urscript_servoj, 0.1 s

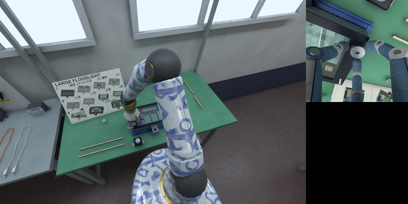R joints -2 36 19 117 -22 30 -47, 453 122 887, 1 0 -100, 12 99 0, 34, tips 0 -24 147, 22 13 147, -21 13 147. Torso joints 586. Base. Camera 14 129 1606, 61 -19 -77, -29 -96 0
servoj([-0.0305, 0.6253, 0.3251, 2.0361, -0.3834, 0.5280, -0.8246])
rq_move(194)
set_thumb([0.000, -0.024, 0.147])
set_index([0.022, 0.013, 0.147])
set_middle([-0.021, 0.013, 0.147])
set_torso([0.586])
set_base([0.000, 0.000, 0.0000])

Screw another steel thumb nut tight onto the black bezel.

servoj([0.0654, 0.6493, 0.4452, 2.0372, -0.5236, 0.5600, -1.2016])
set_base([0.000, 0.000, -0.0002])
